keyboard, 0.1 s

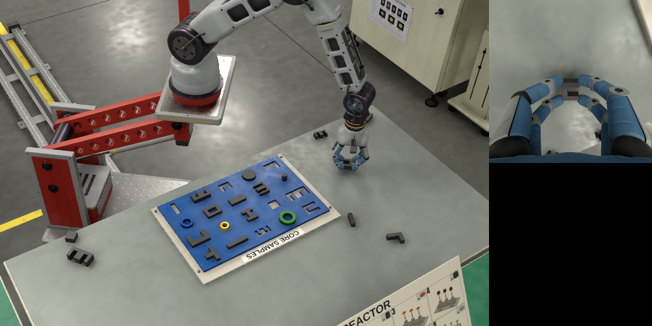R 339 1411 1484, -1 100 0, -100 -1 9, 21, tips 19 -18 146, 18 19 146, -18 19 146, -18 -19 146. Base. Camera 1443, 1 69 72, 100 -1 0

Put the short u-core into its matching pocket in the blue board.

> a17 r9 s4 q6 x15
